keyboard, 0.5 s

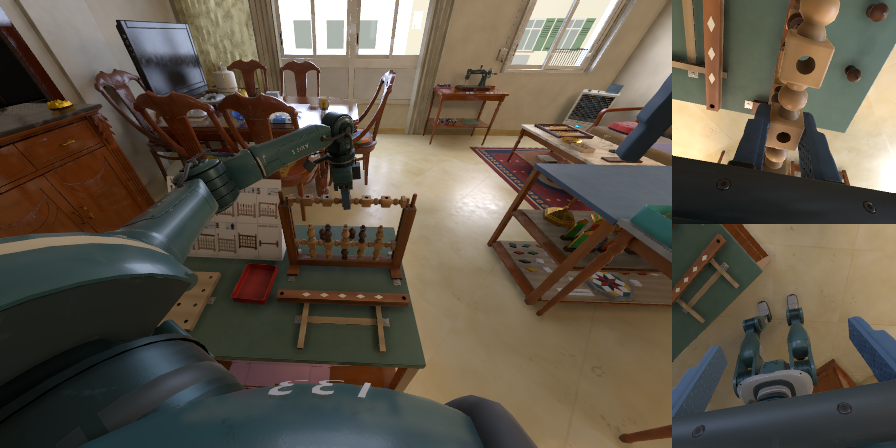R 305 72 156, 0 100 0, 86 0 -51, 110. L 31 371 532, 13 99 -1, 5 0 100, 25. Base. Head 31 41. Camera 662, 0 65 76, 100 0 0

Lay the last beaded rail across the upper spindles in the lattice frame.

L> f11 x15
